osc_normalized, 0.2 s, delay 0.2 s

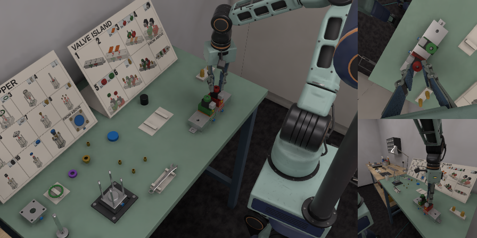R 371 -223 119, 0 0 -100, 75 66 0, 24. Base. Camera 8 765 1115, 31 -59 -75, -89 -46 0

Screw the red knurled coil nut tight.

[0.001, -0.003, 0.002, -0.002, 0.000, -0.204, 0.74, 0.000, 0.000, 0.000]
